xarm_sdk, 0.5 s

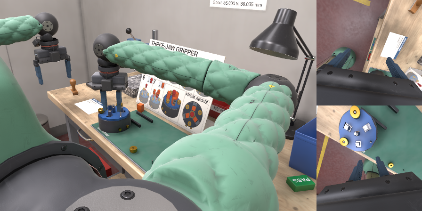R 573 312 123, 0 1 -100, 52 -85 0, 38. L 564 628 169, 1 0 -100, 98 -19 1, 105. Camera 11 -320 508, 72 55 -41, 61 -80 0
right.set_servo_cartesian([573.2, 312.0, 123.5, -179.8, -0.4, 31.4])
right.set_gripper_position(297)
left.set_servo_cartesian([564.4, 627.6, 168.9, 179.6, -0.1, 79.3])
left.set_gripper_position(811)

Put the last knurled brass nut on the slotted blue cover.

right.set_servo_cartesian([563.5, 274.3, 118.4, -180.1, -0.3, 75.2])
left.set_servo_cartesian([564.5, 627.7, 168.8, 179.7, -0.1, 79.3])
